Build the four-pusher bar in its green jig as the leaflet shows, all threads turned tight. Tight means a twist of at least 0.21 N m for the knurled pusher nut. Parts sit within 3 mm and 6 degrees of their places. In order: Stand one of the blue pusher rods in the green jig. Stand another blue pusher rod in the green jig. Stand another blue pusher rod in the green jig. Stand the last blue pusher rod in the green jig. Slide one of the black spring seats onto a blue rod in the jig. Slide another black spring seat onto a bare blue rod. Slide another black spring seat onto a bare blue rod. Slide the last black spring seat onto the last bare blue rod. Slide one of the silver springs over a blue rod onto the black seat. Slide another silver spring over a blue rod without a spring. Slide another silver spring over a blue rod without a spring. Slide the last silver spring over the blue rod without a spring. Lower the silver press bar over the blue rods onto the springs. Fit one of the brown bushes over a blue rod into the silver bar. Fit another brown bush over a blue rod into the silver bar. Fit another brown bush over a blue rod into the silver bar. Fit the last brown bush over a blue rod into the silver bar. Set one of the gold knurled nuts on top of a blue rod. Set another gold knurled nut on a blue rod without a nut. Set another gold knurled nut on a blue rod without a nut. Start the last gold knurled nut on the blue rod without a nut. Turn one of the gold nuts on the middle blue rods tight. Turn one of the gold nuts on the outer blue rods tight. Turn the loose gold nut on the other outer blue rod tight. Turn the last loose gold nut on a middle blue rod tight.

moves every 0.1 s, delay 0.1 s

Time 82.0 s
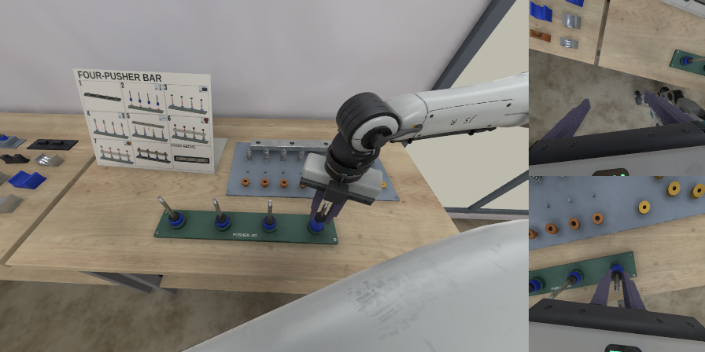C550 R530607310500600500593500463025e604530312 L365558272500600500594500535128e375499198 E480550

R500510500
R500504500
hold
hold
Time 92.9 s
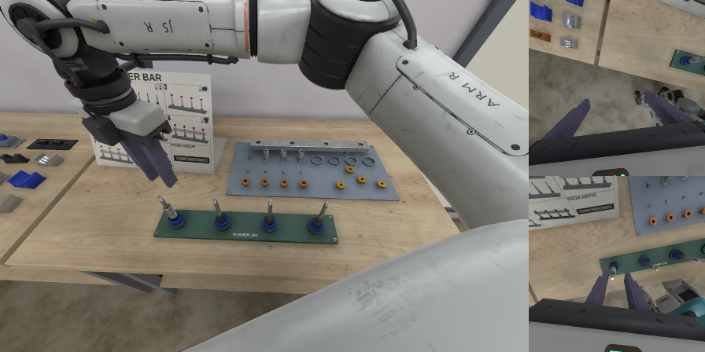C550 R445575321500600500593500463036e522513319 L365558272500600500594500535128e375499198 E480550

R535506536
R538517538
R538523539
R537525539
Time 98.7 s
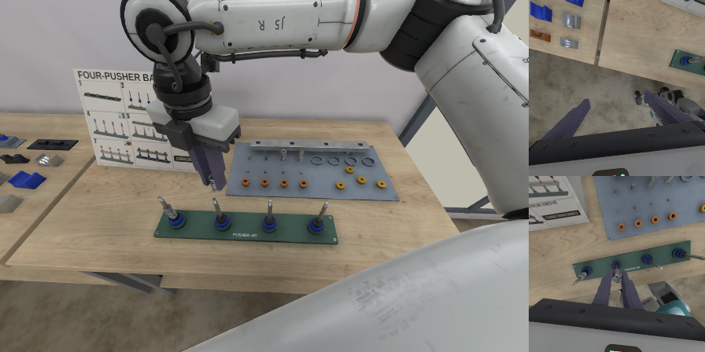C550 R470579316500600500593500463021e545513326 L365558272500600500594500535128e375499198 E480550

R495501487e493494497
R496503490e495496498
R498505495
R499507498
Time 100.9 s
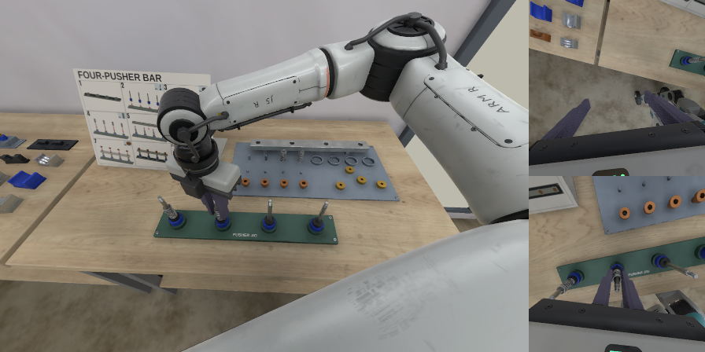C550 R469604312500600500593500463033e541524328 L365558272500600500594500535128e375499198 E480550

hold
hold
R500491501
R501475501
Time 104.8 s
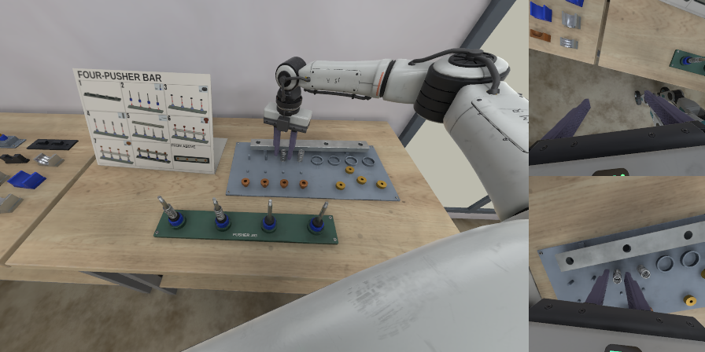C550 R512614375500600500593500463021e570534328 L365558272500600500594500535128e375499198 E480550

hold
hold
R500497500
R500487500
R499475498
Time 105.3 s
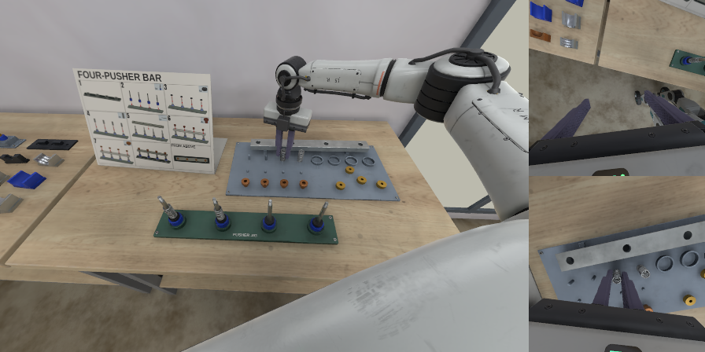C550 R512612374500600500593500463021e570533328 L365558272500600500594500535128e375499198 E480550

R498469489
R496469479
R494471468
R493474459
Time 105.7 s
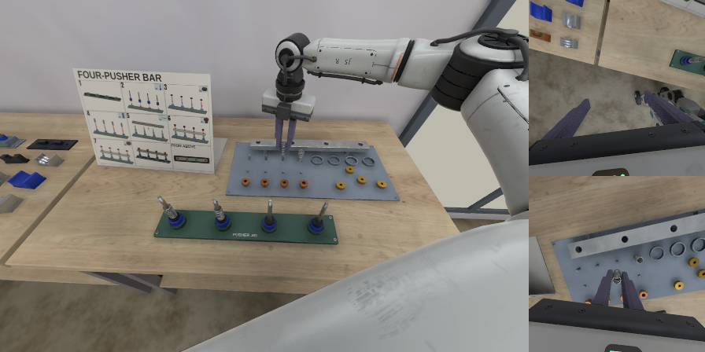C550 R510598366500600501593500463021e575526327 L365558272500600500594500535128e375499198 E480550

R491477454e513485494
R490480450e508485495
R490481448
R490482447
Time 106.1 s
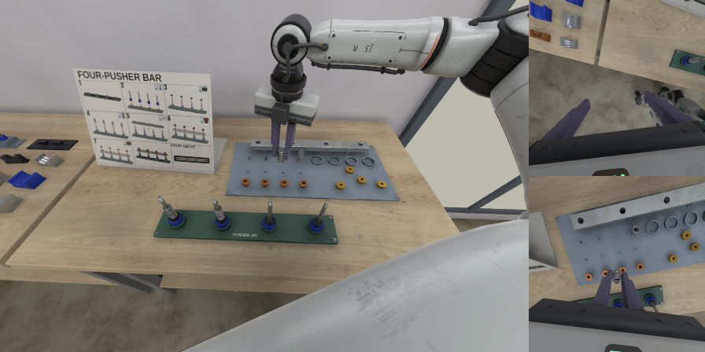C550 R507589344500600501593500463021e579520325 L365558272500600500594500535128e375499198 E480550

R490482448
R490483450
R491486457
R493488465
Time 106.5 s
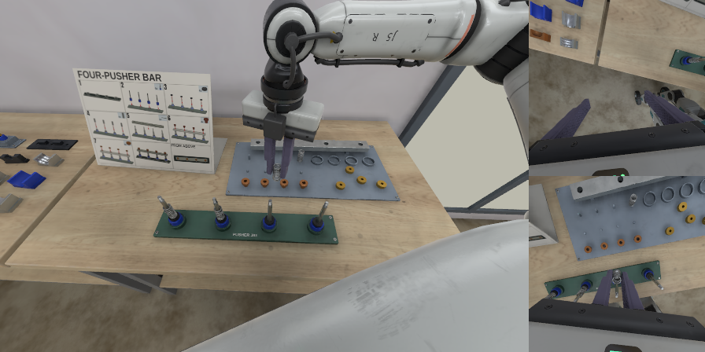C550 R503581323500600501593500463021e578516324 L365558272500600500594500535128e375498198 E480550

R495492475e494490499
R496495484
R498498492
hold
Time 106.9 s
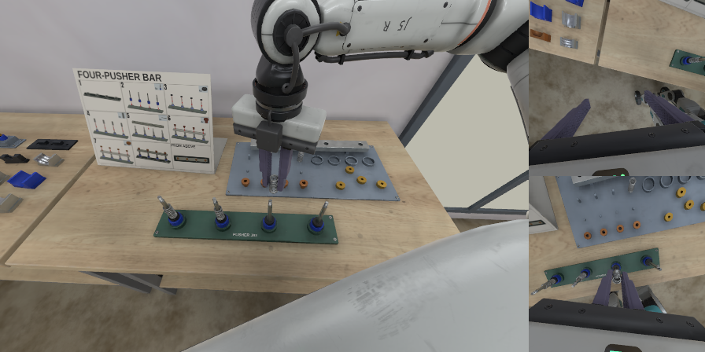C550 R501579315500600500593500463021e576513324 L365558272500600500594500535128e375498198 E480550

R500500500
hold
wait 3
R497500493
R495501487
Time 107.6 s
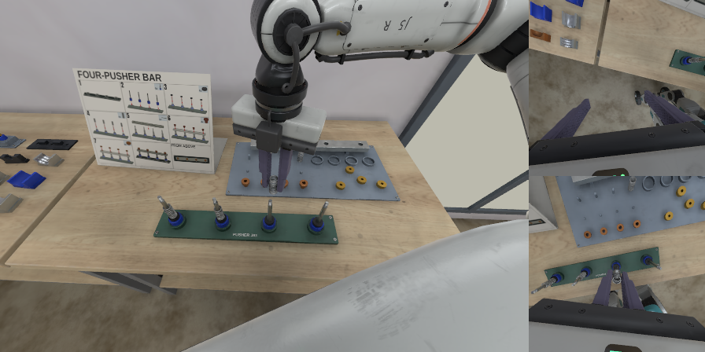C550 R501579314500600500593500463021e575512324 L365558272500600500594500535128e375498198 E480550

R495503490
R498505496
R500507499
R500509500
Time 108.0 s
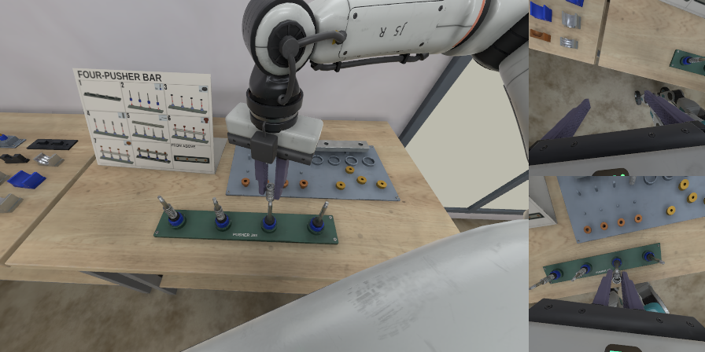C550 R500581311500600500593500463021e573513324 L365558272500600500594500535128e375498198 E480550

R500511500
R500513500
R500518500
R500523500
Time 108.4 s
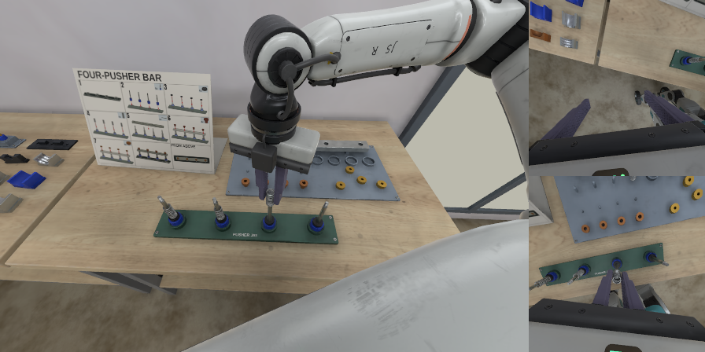C550 R500587311500600500593500463021e573516325 L365558272500600500594500535128e375499198 E480550

R500528500
R500531500
R500526500e499511503
R500519500e499507502
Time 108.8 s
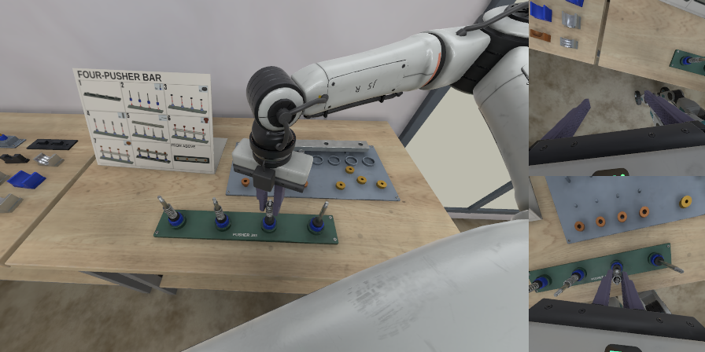C550 R500600311500600500593500463021e572522327 L365558272500600500594500535128e375499198 E480550

R500513500e499504501
R500509499
R500504500
hold
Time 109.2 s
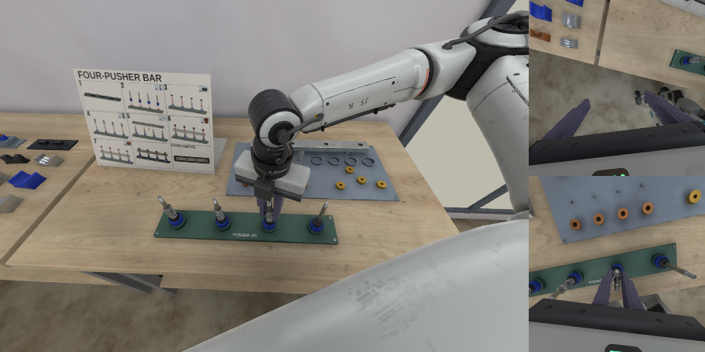C550 R500604311500600500593500463021e572524327 L365558272500600500594500535128e375499198 E480550

hold
R500500500500500500515
hold
hold
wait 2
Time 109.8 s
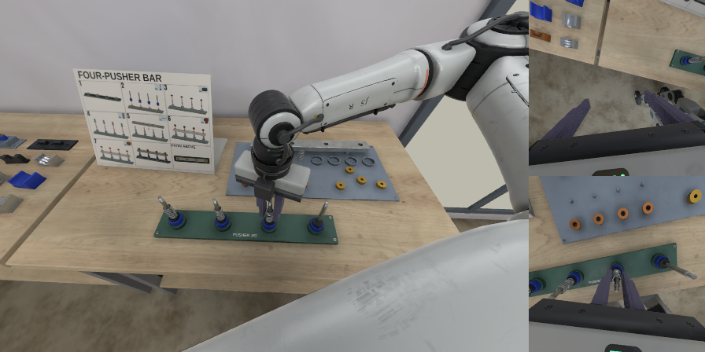C550 R500604311500600500593500463036e572524327 L365558272500600500594500535128e375499198 E480550

hold
R500498500
R500484501
R502469504
R505461512
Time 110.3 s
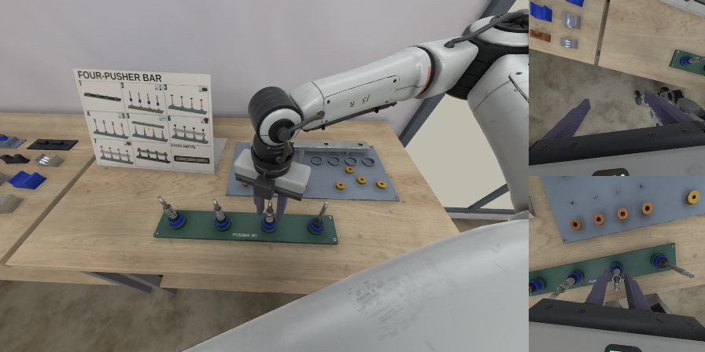C550 R500599312500600500593500463036e573521326 L365558272500600500594500535128e375499198 E480550

R510462521
R515474533
R520488544
R523503551e519506494
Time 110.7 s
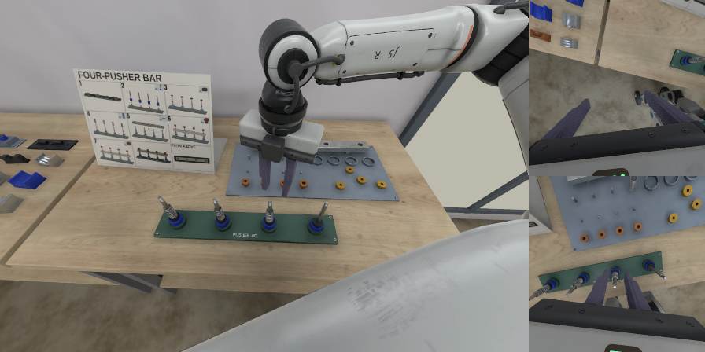C550 R505586323500600500593500463036e581518323 L365558272500600500594500535128e375499198 E480550

R524515553e515510496
R524521553e511513498
R524524554e506514500
R523525553e502512501
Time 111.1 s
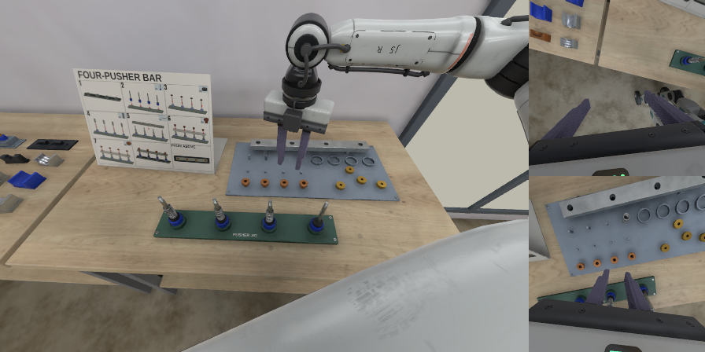C550 R515592346500600499593500463036e586523322 L365558272500600500594500535128e375499198 E480550

R523523552
R520520546
R516517537
R511513527
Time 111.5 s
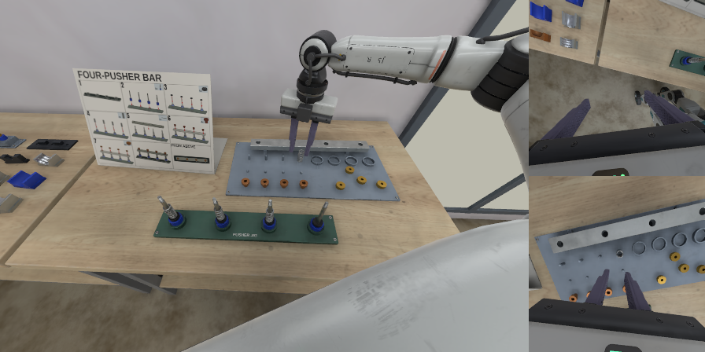C550 R525601368500600499593500463036e584528324 L365558272500600500594500535128e375499198 E480550

R507508518
R503504509
hold
hold
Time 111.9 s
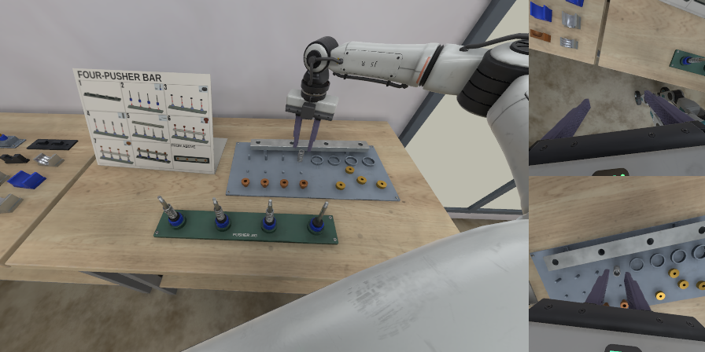C550 R527604374500600500593500463036e583529324 L365558272500600500594500535128e375499198 E480550

hold
hold
R500512499
R500524499
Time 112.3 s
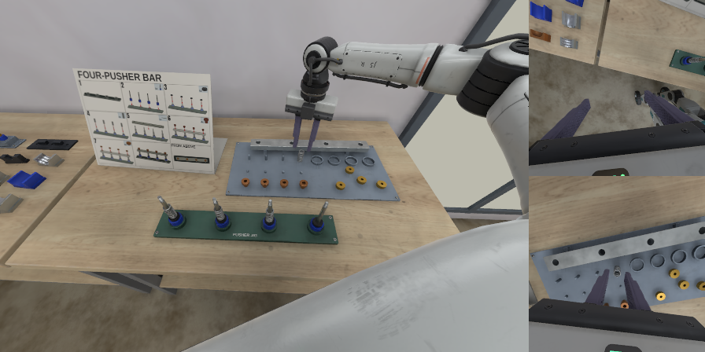C550 R527605374500600500593500463036e583530324 L365558272500600500594500535128e375499198 E480550

R500524499
R499517500
R500509500
hold
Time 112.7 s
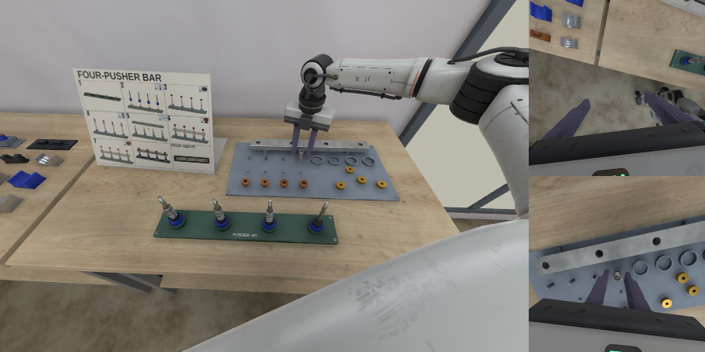C550 R527614374500600500593500463036e582533325 L365558272500600500594500535128e375499198 E480550

hold
hold
R500500500500500500464
hold
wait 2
